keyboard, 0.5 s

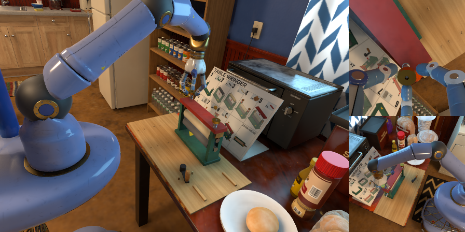R 113 384 866, 0 100 0, -78 0 63, 34, tips 0 -25 147, 21 13 146, -22 12 146. Base. Camera 606, 5 51 86, 100 -9 0

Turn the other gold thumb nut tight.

> d1 q61
